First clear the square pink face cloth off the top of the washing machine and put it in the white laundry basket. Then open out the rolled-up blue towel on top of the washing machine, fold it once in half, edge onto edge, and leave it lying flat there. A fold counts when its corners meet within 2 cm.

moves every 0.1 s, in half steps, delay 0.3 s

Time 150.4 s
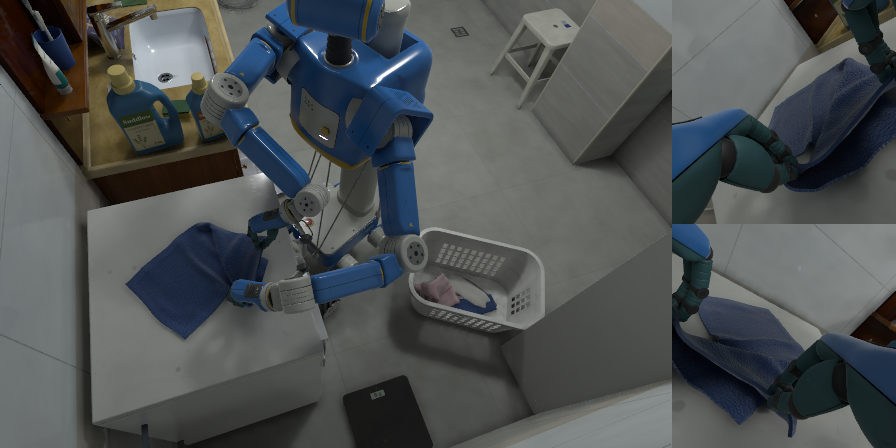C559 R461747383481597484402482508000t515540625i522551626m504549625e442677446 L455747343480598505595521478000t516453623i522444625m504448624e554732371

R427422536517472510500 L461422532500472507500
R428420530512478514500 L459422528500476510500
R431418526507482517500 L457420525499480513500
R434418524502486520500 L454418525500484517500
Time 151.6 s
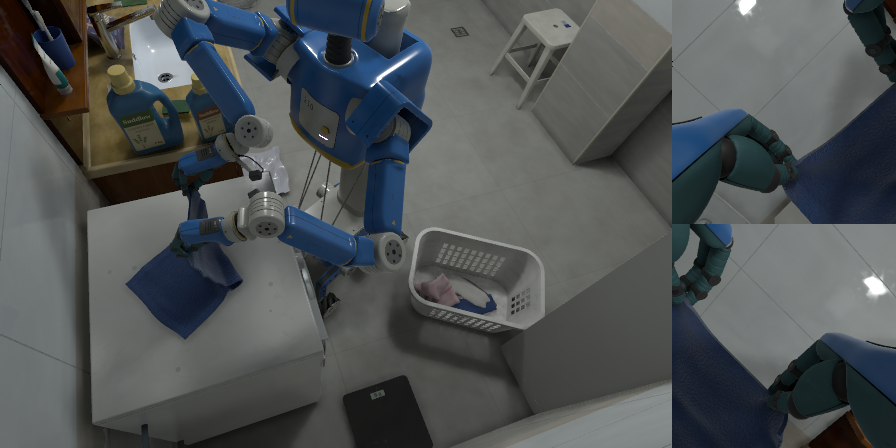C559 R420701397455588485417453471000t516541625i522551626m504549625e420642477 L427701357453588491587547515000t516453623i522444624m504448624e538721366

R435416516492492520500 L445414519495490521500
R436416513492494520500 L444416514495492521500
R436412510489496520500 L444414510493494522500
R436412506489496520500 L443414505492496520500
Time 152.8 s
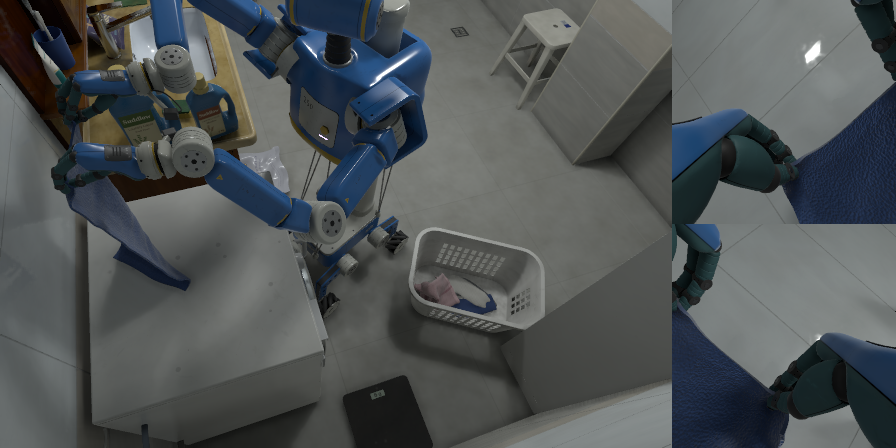C559 R377647399427559466447419475000t516541625i521551626m504548625e412633506 L389647360423559476556581518000t517453623i522444624m504448624e501698373

R478462500 L478464500497500509500
R501498504 L501498504499498503500
R523526508501498497500 L523526508501498497500
R542554512504498492500 L542554512503500491500
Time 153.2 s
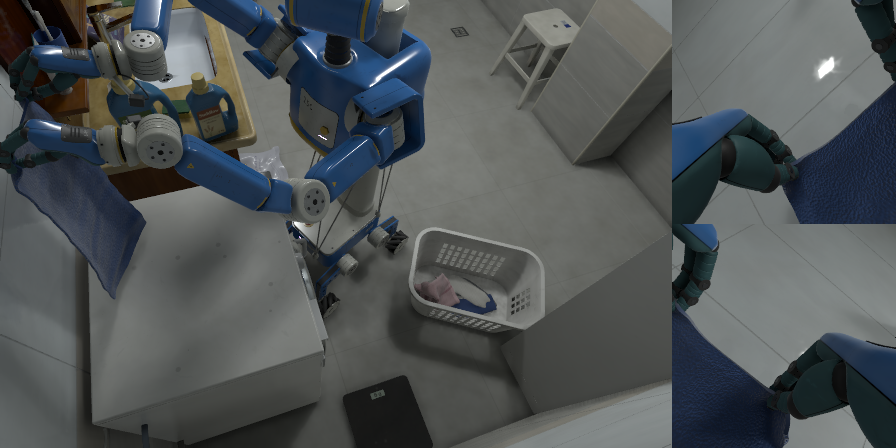C559 R366633397421549463455413479000t516541625i521551626m504548625e413633505 L378633358417549475547587514000t517453623i522444624m504448624e491687380

R557572516506500488500 L557574516504500488500
R562582520507500485500 L563582517504500485500
R565584520507500483500 L564584519505500482500
R565582520509502482500 L566582522506500481500
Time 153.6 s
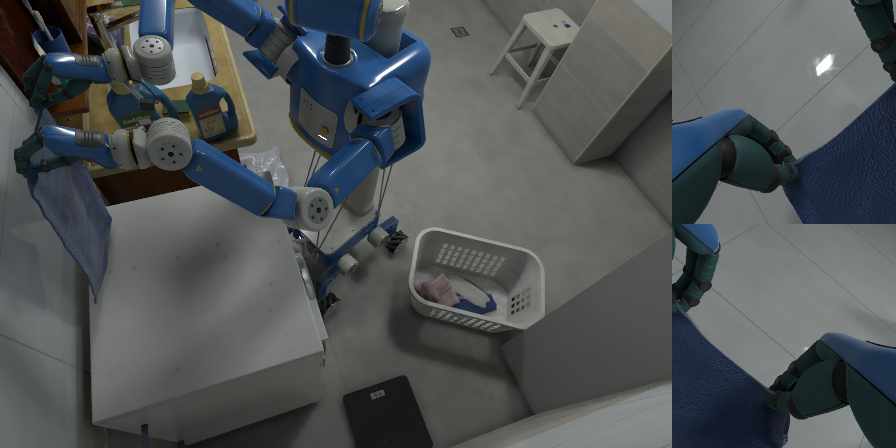C559 R371640399423552463453415478000t516541625i521551626m504548625e413633507 L383640360419553475550585516000t517453623i522444624m504448624e493692378

R568580521509502482500 L568580524508500480500
R568576521509500482500e504498488 L569578523508502480500
R569576523511500480500 L571576521507502478500
R572574523511500480500 L572574523507500478500
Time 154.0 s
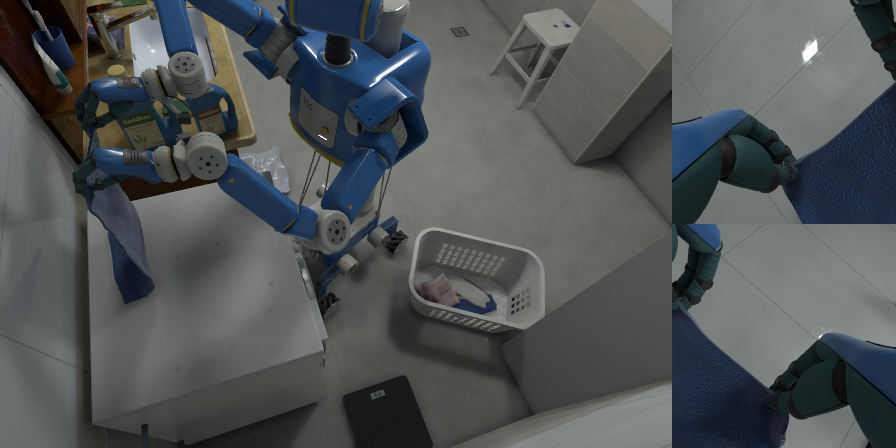C559 R385659403430563467443422473000t516541625i521551626m504549625e412634507 L397659364426563476560578519000t517453623i522444624m504448624e504705372

R572576523510500479500 L572574523506500477500
R572574523510500479500 L572576523506500477500
R572574523510500479500 L570576524507500478500
R572574523510500479500 L570574524507500478500
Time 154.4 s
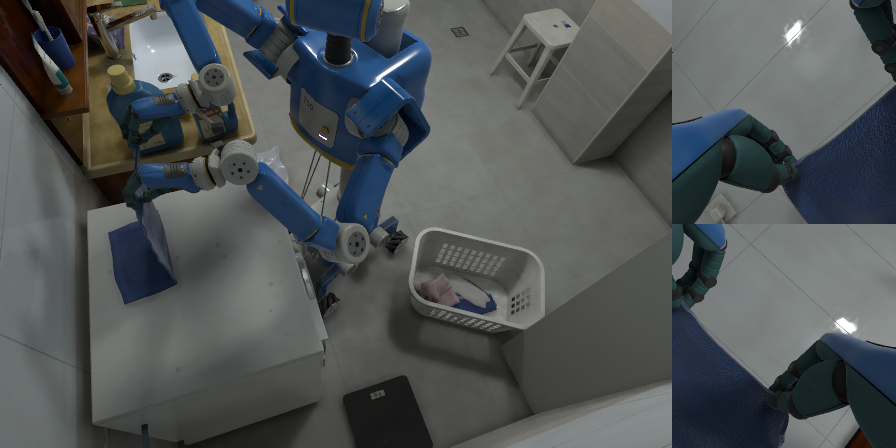C559 R400676408439574471433433468000t516541625i521551626m504549625e413634504 L412676369436574480571567522000t517453623i522444624m504448624e515714369

R570574524511500480500 L572572523508500477500
R570574524511500480500e509510460 L572574523508500477500
R569574523510500479500e510512459 L569574523507500478500
R569576523510500479500 L569574523506500477500
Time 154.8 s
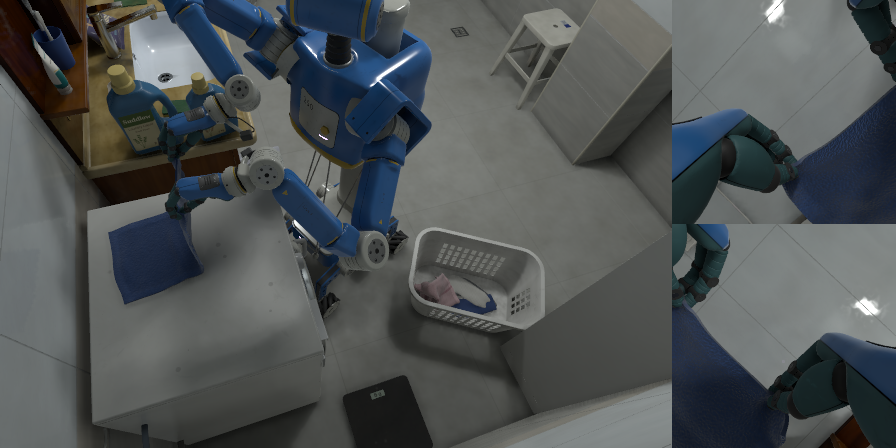C559 R415693413451584477424446464000t516541625i521551626m504549625e413635499 L427693373448584483580555525000t517453623i522444624m504448624e528721367

R569574523510500479500 L568574524507500475500
R569576523511500478500 L568578524507500475500
R566578522511500478500 L566578522507500475500
R565578523510500476500 L565578523507500475500
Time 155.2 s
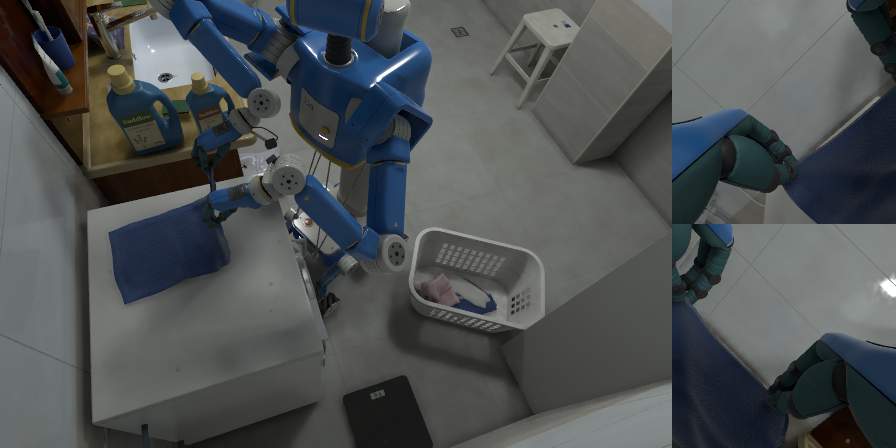C559 R430709417464592483417460461000t516541625i521551626m504549625e415638490 L443709378462592488587540528000t517453623i522444624m504448624e541727368

R566580522510500476500 L565578523507500475500
R564578522511500478500 L562578523507500475500
R558576521510500479500 L560576519508500477500
R551572518508500480500 L551572518506500481500
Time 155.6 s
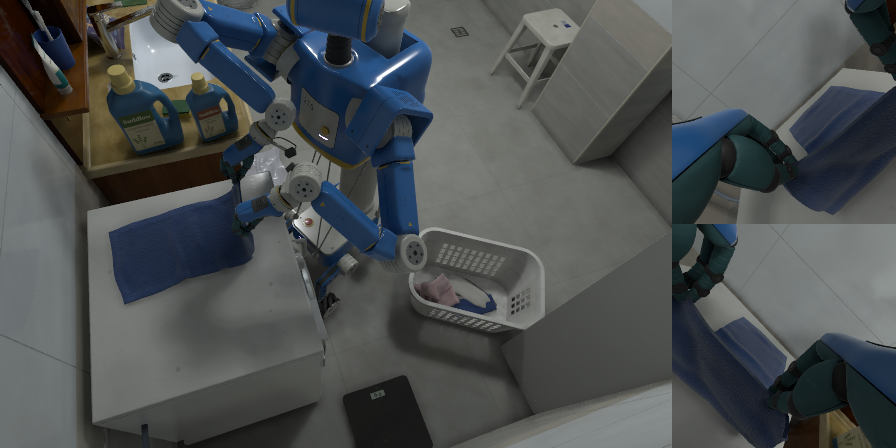C559 R445726422480597490412477458000t516541625i521551626m504549625e416645479 L457727382478597493593523529000t517453623i522444624m504448624e554732370

R543568516506500484500e508542463 L543566516505500482500
R536562514506500488500 L535560515503500486500
R528554512505500489500 L530554511502502489500
R517534507 L517534507503502493500
